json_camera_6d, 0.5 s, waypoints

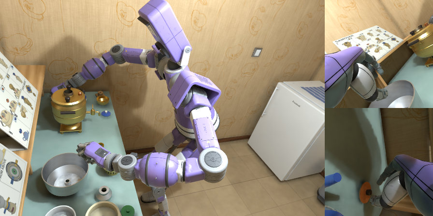R -686 -65 1438, -58 33 75, -67 32 -66, 16, tips 15 25 124, 15 68 125, 6 44 74, -10 40 66. L -307 194 897, -69 39 61, 58 80 14, 34, tips 15 -23 124, 24 -71 125, 6 -71 125, -10 -40 66. Base. Camera 909, 16 -81 -56
{"right": {"position": [-0.686, -0.065, 1.438], "rotation": [0.458, 0.888, -0.036, -0.675, 0.321, -0.665], "gripper": 0.016, "thumb": [0.015, 0.025, 0.124], "index": [0.015, 0.068, 0.125], "middle": [0.006, 0.044, 0.074], "ring": [-0.010, 0.040, 0.066]}, "left": {"position": [-0.307, 0.194, 0.897], "rotation": [0.432, -0.448, 0.783, 0.576, 0.805, 0.142], "gripper": 0.034, "thumb": [0.015, -0.023, 0.124], "index": [0.024, -0.071, 0.125], "middle": [0.006, -0.071, 0.125], "ring": [-0.010, -0.040, 0.066]}, "base": [0.000, 0.000, 0.000]}

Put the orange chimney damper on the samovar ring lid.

{"right": {"position": [-0.699, -0.052, 1.458], "rotation": [0.458, 0.888, -0.035, -0.675, 0.322, -0.664], "gripper": 0.016, "thumb": [0.015, 0.025, 0.124], "index": [0.015, 0.068, 0.125], "middle": [0.006, 0.043, 0.074], "ring": [-0.010, 0.040, 0.065]}, "left": {"position": [-0.308, 0.195, 0.897], "rotation": [0.432, -0.448, 0.782, 0.577, 0.804, 0.142], "gripper": 0.034, "thumb": [0.015, -0.023, 0.124], "index": [0.024, -0.071, 0.125], "middle": [0.007, -0.072, 0.125], "ring": [-0.010, -0.040, 0.066]}, "base": [0.000, 0.000, 0.000]}
